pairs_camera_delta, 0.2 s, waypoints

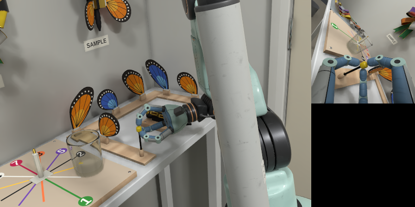R -52 78 940, -94 30 -17, -33 -66 67, 22, tips 0 -18 133, 17 10 132, -17 10 132. Base. Camera 1445, -9 -92 -38

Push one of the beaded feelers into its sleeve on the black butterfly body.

position x=-2 y=+0 z=+0 rotation rx=+0.1 ry=-0.1 rz=-0.1 grip=-7 thumb thumb_x=+0 thumb_y=+2 thumb_z=+0 index index_x=-4 index_y=-2 index_z=+0 middle middle_x=+4 middle_y=-3 middle_z=+0 | base forward=+0 left=+0 turn_left=+0.0
